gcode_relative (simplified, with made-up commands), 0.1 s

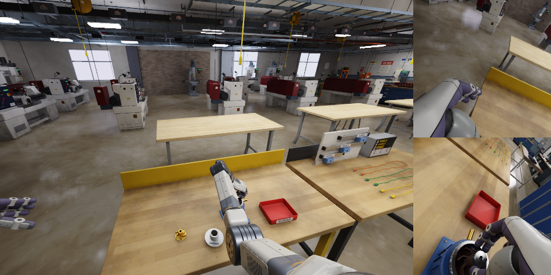R 566 -557 1013, 1 0 -100, -43 -90 0, 29, tips 15 25 124, 24 69 125, 7 68 125, -10 40 66, -22 39 59. L 612 144 1313, 9 -81 -59, -97 -20 14, 96, tips 15 12 123, 21 -106 124, 4 -106 125, -13 -107 122, -28 -104 102. Base. Camera 126 -53 1643, 75 -53 -40, -57 -82 0

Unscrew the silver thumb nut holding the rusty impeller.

T1 G91 G1 X0.4 Y0.0 Z0.6 A0.2 B-0.3 C-3.2 S28.2
